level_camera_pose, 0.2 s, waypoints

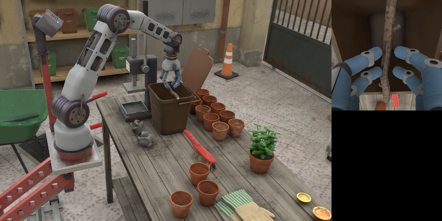R 50 766 1661, 0 100 0, 93 0 37, 18, tips 19 -14 146, 18 20 147, -18 17 147, -18 -16 147. Base. Camera 1029, 2 49 87, 100 -3 0
R512691665500600500593500537018t500500500i500500500m500500500r500500500 B500500500

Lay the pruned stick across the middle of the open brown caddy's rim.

R515681666500600500593500537035t500489500i500509499m500509499r500490499
